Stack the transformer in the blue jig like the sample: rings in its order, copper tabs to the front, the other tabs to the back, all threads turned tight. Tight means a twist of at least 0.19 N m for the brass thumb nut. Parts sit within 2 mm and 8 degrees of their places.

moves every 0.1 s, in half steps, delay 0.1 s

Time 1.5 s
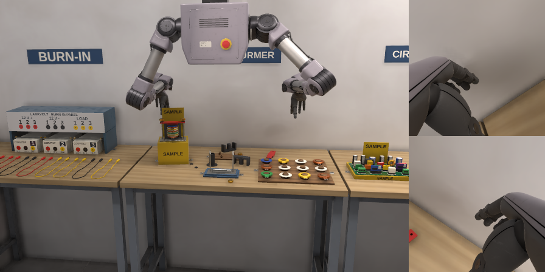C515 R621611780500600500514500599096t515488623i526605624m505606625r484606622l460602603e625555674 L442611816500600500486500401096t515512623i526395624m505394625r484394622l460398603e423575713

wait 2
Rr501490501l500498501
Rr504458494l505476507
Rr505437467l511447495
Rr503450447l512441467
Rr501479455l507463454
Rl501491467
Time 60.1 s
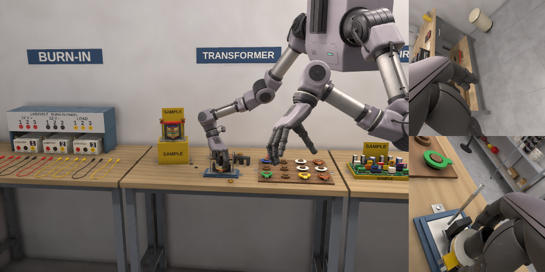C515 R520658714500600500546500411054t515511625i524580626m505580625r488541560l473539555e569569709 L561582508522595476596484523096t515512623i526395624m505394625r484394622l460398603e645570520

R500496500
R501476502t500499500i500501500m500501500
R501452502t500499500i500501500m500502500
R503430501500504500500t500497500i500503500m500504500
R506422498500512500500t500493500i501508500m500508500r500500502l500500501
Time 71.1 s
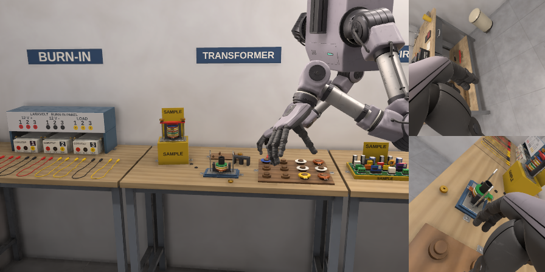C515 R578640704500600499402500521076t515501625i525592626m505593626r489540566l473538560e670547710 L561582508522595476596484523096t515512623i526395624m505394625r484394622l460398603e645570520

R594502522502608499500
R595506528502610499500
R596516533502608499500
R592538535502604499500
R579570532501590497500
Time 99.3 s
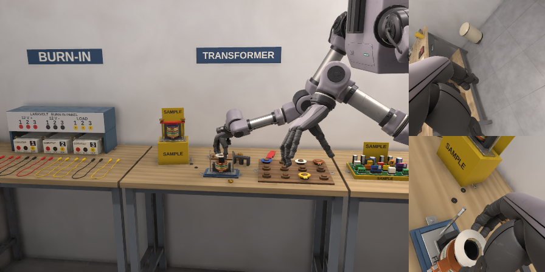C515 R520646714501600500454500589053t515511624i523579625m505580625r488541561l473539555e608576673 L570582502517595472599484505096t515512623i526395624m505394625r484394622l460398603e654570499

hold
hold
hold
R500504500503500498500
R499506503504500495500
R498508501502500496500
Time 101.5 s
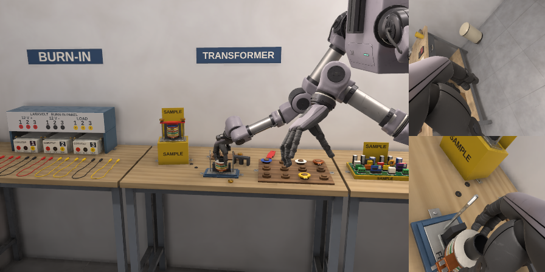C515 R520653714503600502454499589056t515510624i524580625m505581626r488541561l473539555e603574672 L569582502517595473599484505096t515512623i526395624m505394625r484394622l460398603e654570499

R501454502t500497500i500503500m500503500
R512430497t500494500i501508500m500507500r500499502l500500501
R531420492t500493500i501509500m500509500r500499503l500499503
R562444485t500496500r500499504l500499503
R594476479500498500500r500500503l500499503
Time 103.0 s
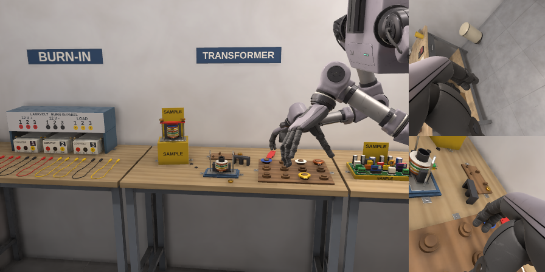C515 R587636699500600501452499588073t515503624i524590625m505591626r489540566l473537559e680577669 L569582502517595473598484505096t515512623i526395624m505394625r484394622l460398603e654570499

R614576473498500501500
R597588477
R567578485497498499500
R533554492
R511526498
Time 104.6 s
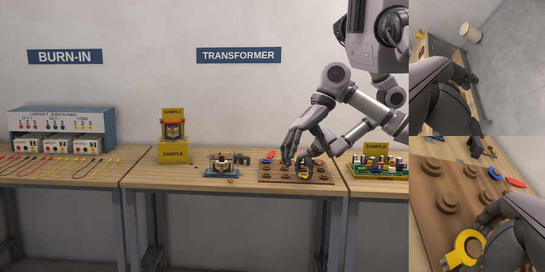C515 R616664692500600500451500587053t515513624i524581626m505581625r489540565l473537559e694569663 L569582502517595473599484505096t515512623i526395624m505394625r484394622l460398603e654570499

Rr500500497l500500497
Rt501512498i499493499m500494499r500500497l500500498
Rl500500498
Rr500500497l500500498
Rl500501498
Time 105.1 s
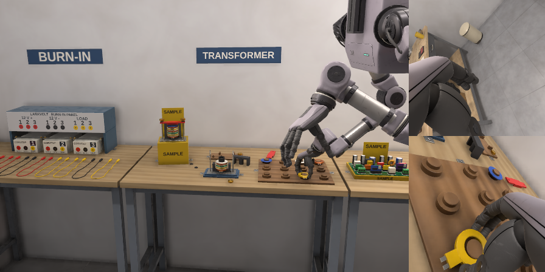C515 R616664692500600500451500587049t515515624i523579625m505579625r489540561l473537555e694569663 L569582502517595473599484505096t515512623i526395624m505394625r484394622l460398603e654570499

R500496500r500501497l500501498
R500476500
R500458500
R500458500500502500500r500501499l500501499
R500468500
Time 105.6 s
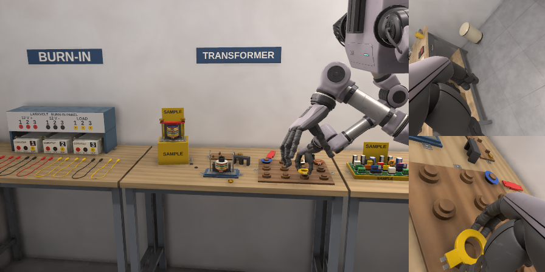C515 R616659692500600500451500587049t515515624i523579625m505578625r488541557l473538552e696568663 L569582502517595473599484505096t515512623i526395624m505394625r484394622l460398603e654570499

R500482500
Rr500501499l500501499
hold
hold
B502496503
B508486512
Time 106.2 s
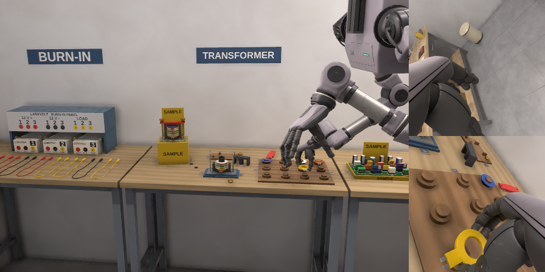C515 R616655692500600500452500588049t515515624i523579625m505578625r488543556l472540551e698566662 L570582502517595472599484505096t515512623i526395624m505394625r484394622l460398603e654570499

B516473524
B523462533
B527456539
B528456539
B524462534
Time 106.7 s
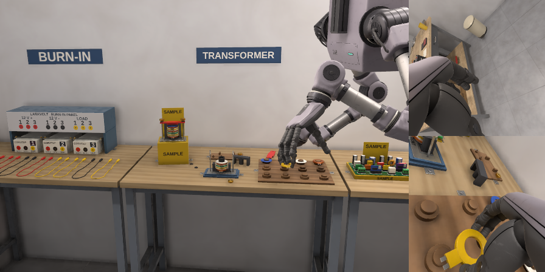C515 R594655705500600500443500582049t515515624i523579625m505578625r488543555l472540551e682566681 L569582511520595475597484516096t515512623i526395624m505394625r484394622l460398603e654570514

B517472525
B509485514
hold
hold
hold
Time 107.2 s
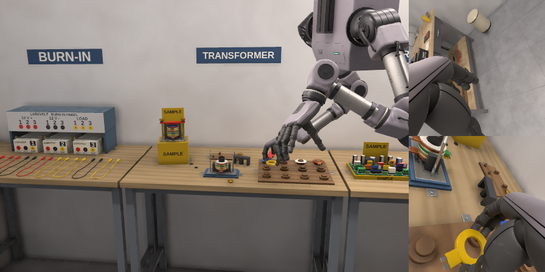C515 R581655710500600500437500578049t515515624i523579625m505578625r488543555l472540551e667566696 L569582515522595476596484522096t515512623i526395624m505394625r484394622l460398603e653570527

hold
hold
R498496501500498500500
R491476501500488500500
R479452502500472500500
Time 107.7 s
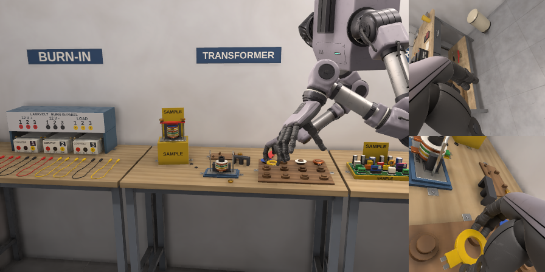C515 R581654710500600500437500578049t515515624i523579625m505578625r488543555l472540551e668566695 L569582515522595476596484522096t515512623i526395624m505394625r484394622l460398603e653570527

R462424504500448500500
R447406506500426500500
R438424507500414500500
R431452505500408500500
R430476503500406500500
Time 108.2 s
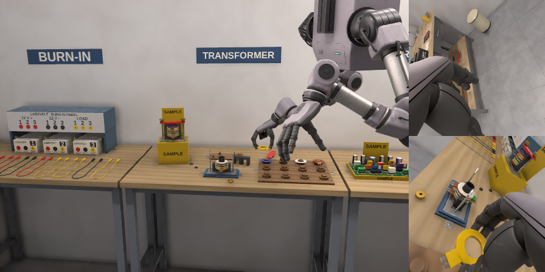C515 R568635711500600500403500525049t515515624i523579625m505578625r488543555l472540551e668559716 L569582515522595476596484522096t515512623i526395624m505394625r484394622l460398603e653570527

R431492505500406500500
R435500507498410501500
R441500508498422501500
R444502506500424500500
R442502507502422499500
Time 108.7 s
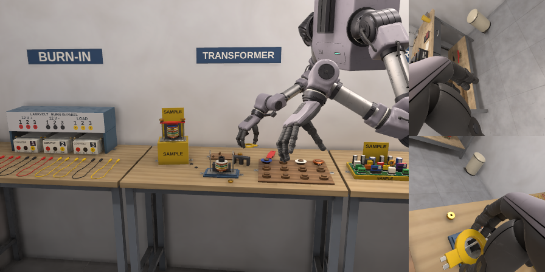C515 R552633712500600500413500451049t515515624i523579625m505578625r488543555l472540551e642549748 L569582515522595476596484522096t515512623i526395624m505394625r484394622l460398603e653570527

R441500508502424499500
R436500508499416498500
R432498506499408498500
R428498504499404498500
R430500503499406498500
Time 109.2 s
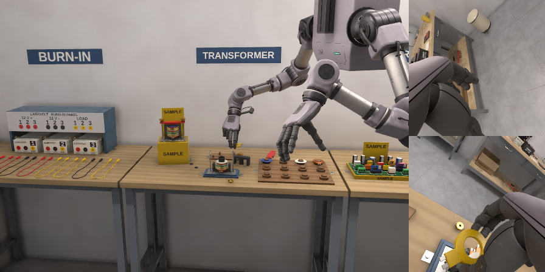C515 R534633714499600501482501402049t515515624i523579625m505578625r488543555l472540551e614555748 L569582515522595476596484522096t515512623i526395624m505394625r484394622l460398603e653570527

R438500500499416498500
R450506500501430497500
R468530499502454496500
R485552495502476496500
R499556496
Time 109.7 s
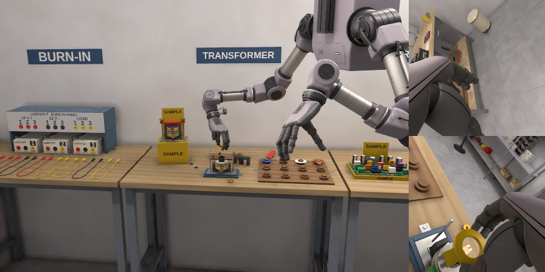C515 R520637715499600499544499410048t515515624i523579625m505578625r488543555l472540551e584568724 L569582515522595476596484522096t515512623i526395624m505394625r484394622l460398603e653570527

R501546497502498499500
R500526500
R502510499
hold
hold
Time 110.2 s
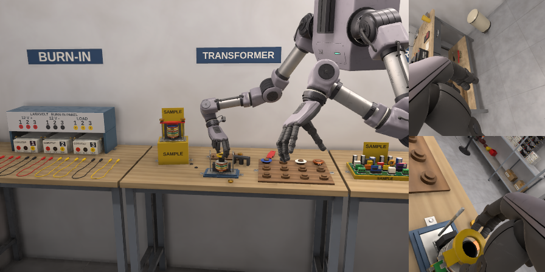C515 R520645714500600499546499411048t515515624i523579625m505578625r488543555l472540551e578569717 L569582515522595476596484522096t515512623i526395624m505394625r484394622l460398603e653570527

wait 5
R500500500502498499500
R497502499502494496500
R494502499504494495500
R494504499504494495500
R499508498
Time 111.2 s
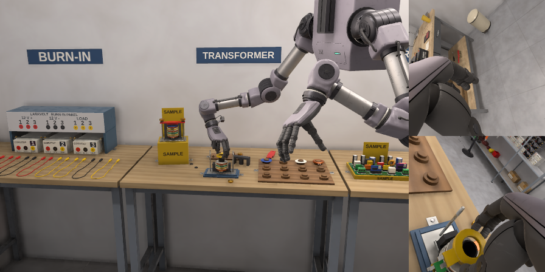C515 R520645714502600501548500412048t515515624i523579625m505578625r488543555l472540551e575569714 L569582515522595476596484522096t515512623i526395624m505394625r484394622l460398603e653570527

R499510498
R498512501
R500516500
R500520500
R500518500
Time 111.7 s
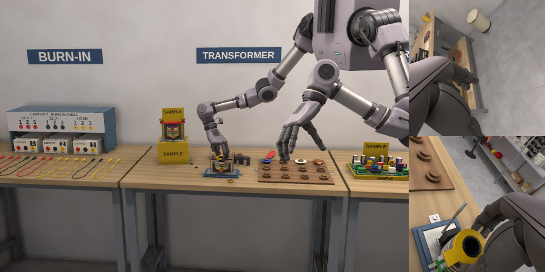C515 R519649714504600502550500413048t515515624i523579625m505577625r488543555l472540551e571568711 L569582515522595476596484522096t515512623i526395624m505394625r484394622l460398603e653570527

R500510500
hold
hold
R500500500t500509499i500495499m500497499
Rt500503500i500498500m500499500
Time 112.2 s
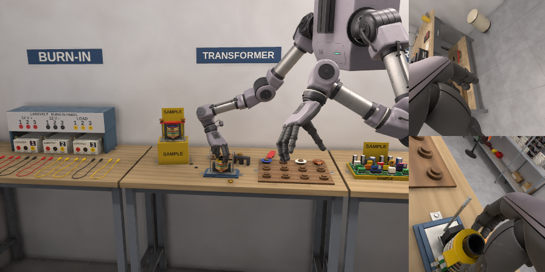C515 R520651714503600502550500413048t515515624i523579625m505577625r488543555l472540551e569567710 L569582515522595476596484522096t515512623i526395624m505394625r484394622l460398603e653570527

R500500500500498500500t500499500i500501500m500501500
R500496500
R500476500t500499500i500501500m500501500
R504456502500504500500i500501500m500501500
R519454500500518500500t500496500i500504500m500504500r500499504l500499503
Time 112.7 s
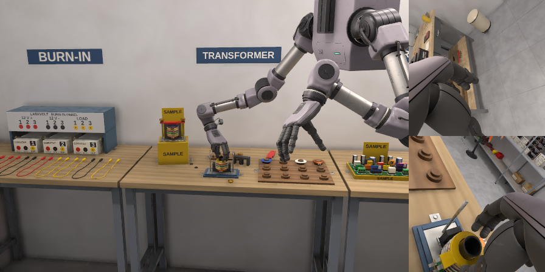C515 R519649714503600502550500414051t515514624i524580625m505579625r488543555l472540551e571568711 L569582515522595476596484522096t515512623i526395624m505394625r484394622l460398603e653570527

R537460497500536500500t500493500i501507500m500508500r500499505l501498505
R564478496499564503500t501491500i501509500m500510500r500499506l501498506
R585494494499586503500t501491500i501508500m500509500r500499505l500499505
R599500495496598501500t500494500r500499505
R598500496496600501500l500500502
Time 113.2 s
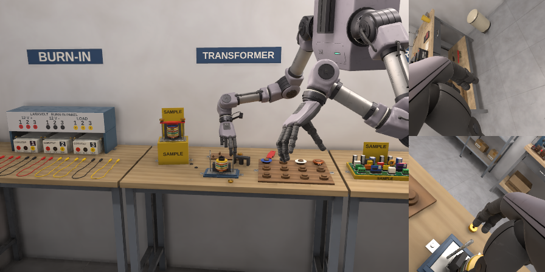C515 R535641713503600503498503400073t515503624i525591625m505590625r489541563l473538558e602568733 L569582515522595476596484522096t515512623i526395624m505394625r484394622l460398603e653570527

R588500500497594502500r500499502
R583500503498590504500
R575500506498582504500
R571500506498576504500
R568500508499574503500
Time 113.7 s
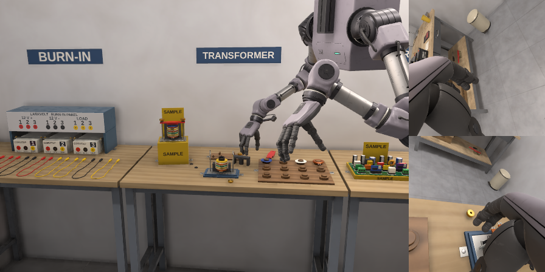C515 R557641714502600499424501435076t515501624i525592625m505592625r489540566l473538559e637549750 L569582515522595476596484522096t515512623i526395624m505394625r484394622l460398603e653570527

R567500511501574502500
R564500513501572502500
R562502514501570502500
R563502516501572502500
R573502519501580502500
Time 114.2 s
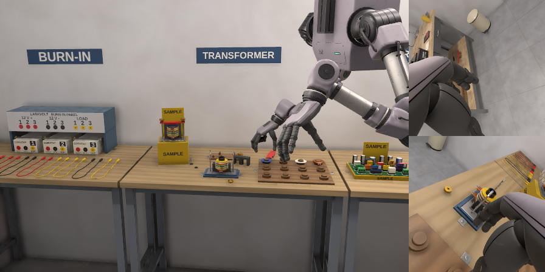C515 R573640717501600498401501490076t515501624i525592625m505592625r489540566l473538559e663548736 L569582515522595476596484522096t515512623i526395624m505394625r484394622l460398603e653570527

R576504524501586502500
R583504532500596500500
R586502537500604500500
R586500544502606499500
R590502549502610499500
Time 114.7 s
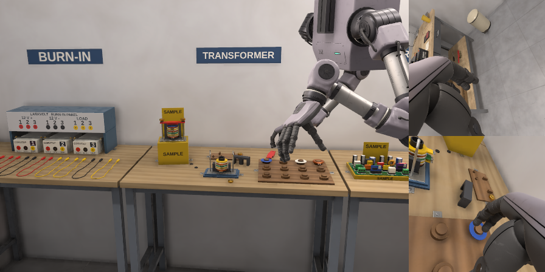C515 R597640726498600499435500576076t515501624i525592625m505592625r489540566l473538559e678545720 L569582515522595476596484522096t515512623i526395624m505394625r484394622l460398603e653570527

R587510553501608497500
R587524556499606498500
R577550555501598497500
R562578548499584496500
R541578533501558497500
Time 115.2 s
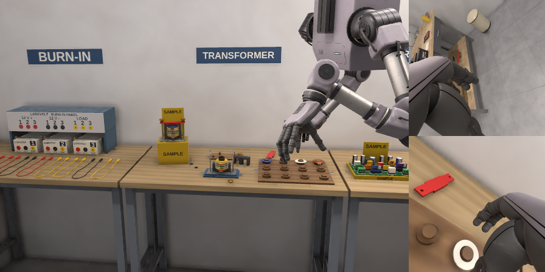C515 R619648740498600500525500597076t515501624i525592625m505592625r489540566l473538559e678548717 L569582515522595476596484522096t515512623i526395624m505394625r484394622l460398603e653570527

R525562520501534497500
R513536508499516498500
hold
hold
hold
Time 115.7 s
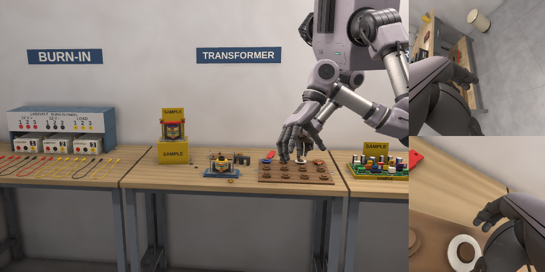C515 R624659744499600500547500588076t515501624i525592625m505592625r489540566l473538559e671555718 L569582515522595476596484522096t515512623i526395624m505394625r484394622l460398603e653570527

R497520499499498498500t500501500i500499500m500499500
R500536500t500505500i500496500m500495500
R499528498t500508500i499493500m500492500
R500512500t500510500i499490500m500490500
Rt500505500i500495500m500495500
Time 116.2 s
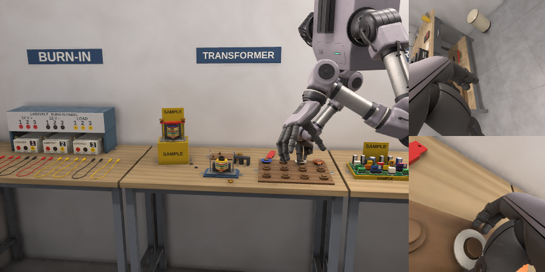C515 R623665744500600500546500589064t515507624i524587625m505585625r489540566l473538559e669558716 L569582515522595476596484522096t515512623i526395624m505394625r484394622l460398603e653570527

Rt500504500i500495500m500496500
Rt500501500i500499500m500500501
Rt500504500i500498500m500498500r500500498l500500499
Rr500500497l500500498
Rt500504500i500497500m500497500l500500497
Rm500497500r500501498
R500498500t500504500r500501498l500501498
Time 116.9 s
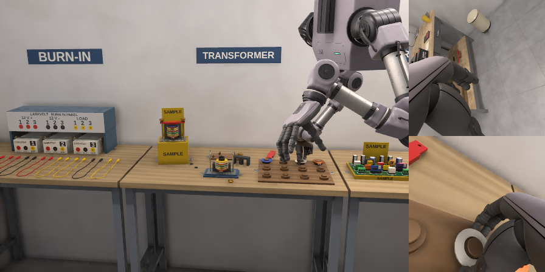C515 R623665744500600500546500589054t515512624i524581625m505581625r489540563l473538558e668559715 L569582515522595476596484522096t515512623i526395624m505394625r484394622l460398603e653570527

R500478500r500501498
R494452499500498500500t501505500
R474422493500490500500
R445402486500480500500
R413398476500470500500
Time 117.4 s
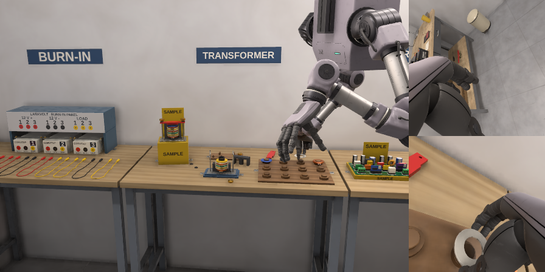C515 R622657744500600500545500589053t515512624i524581625m505580625r488541561l473539555e672553719 L569582515522595476596484522096t515512623i526395624m505394625r484394622l460398603e653570527

R388406468500460500500
R379436465500456500500
R379470465500456500500
R376490464500456500500
R376498464500456500500
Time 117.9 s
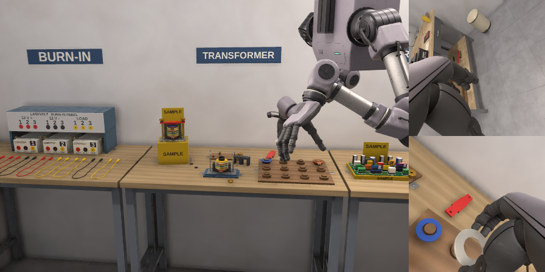C515 R596635736500600500513500599053t515512625i524581626m505580625r488541561l473539555e666558721 L569582515522595476596484522096t515512623i526395624m505394625r484394622l460398603e653570527

R379500465500456500500
R379500465500456500500
R382500465499456503500
R382500465499456503500
R382502465500456500500t499504500
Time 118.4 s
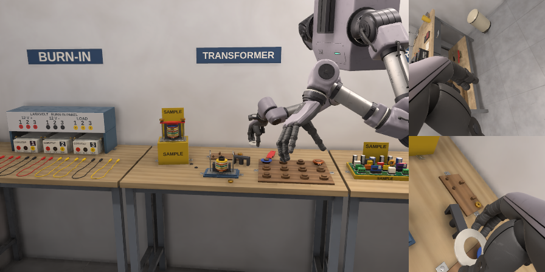C515 R558634725501600500467500594053t515512625i524581626m505580625r488541561l473539555e647574711 L569582515522595476596484522096t515512623i526395624m505394625r484394622l460398603e653570527

R380500466498456501500
R383500467498458501500
R394500469501462502500
R420500476501470502500
R452506486498482501500
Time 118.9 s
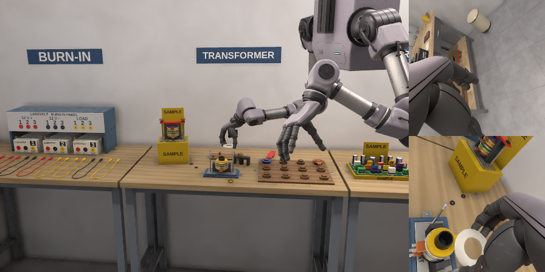C515 R526634716501600500433500574053t514512625i524580626m505580625r488541561l473539555e625582704 L569582515522595476596484522096t515512623i526395624m505394625r484394622l460398603e653570527

R482528495
R496550498
R502554499t501505500i500496500
R503544501
R501526502
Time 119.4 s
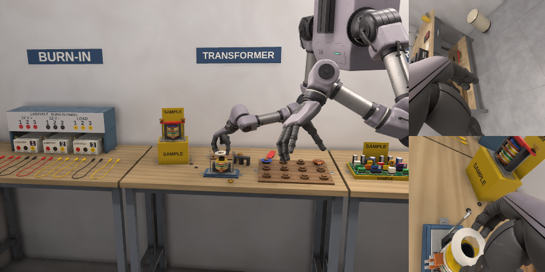C515 R520642714501600500427501568052t514512625i524581626m505579625r488541561l473539555e619583701 L569582515522595476596484522096t515512623i526395624m505394625r484394622l460398603e653570527

R500508500500498500500
hold
hold
R501500502499502503500
R505502504499502506500
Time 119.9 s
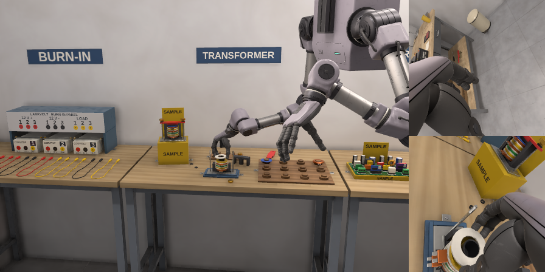C515 R520646714501600500426501568052t514513625i524581626m505579625r488541561l473539555e619583700 L569582515522595476596484522096t515512623i526395624m505394625r484394622l460398603e653570527

R506502506
R506500506499500503500
R502502503499500503500
R501508502
R498512501t502505500
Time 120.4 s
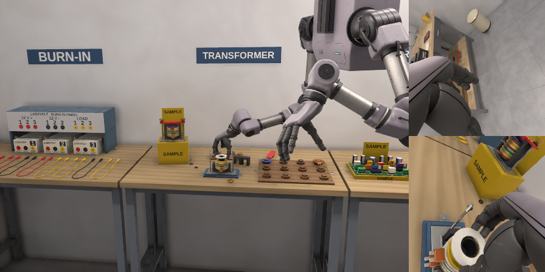C515 R521647715497600499427499568052t514513625i524581626m505579625r488541561l473539555e621583701 L569582515522595476596484522096t515512623i526395624m505394625r484394622l460398603e653570527

R497512499
R500514500
R500512500
R500508500
hold
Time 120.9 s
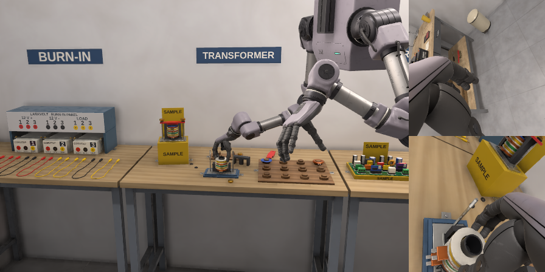C515 R521650715497600499427498568052t516513625i524581626m505579625r488541561l473539555e620583701 L569582515522595476596484522096t515512623i526395624m505394625r484394622l460398603e653570527

hold
hold
Rt500502500i500498500
Rt501500500i500499500m500499500
R500500500500498500500t500499500i500501500m500501500
R500496500
